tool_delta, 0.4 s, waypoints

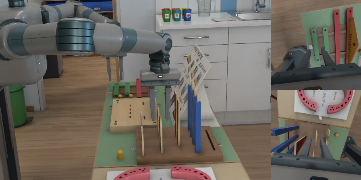R 66 535 1331, 0 100 0, -100 0 -1, 37. L -128 605 2067, 0 100 0, 100 0 1, 46. Base. Camera 660, -1 31 95, 100 4 0

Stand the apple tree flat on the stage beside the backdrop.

R500500544501501500503 L500500500 B500500500
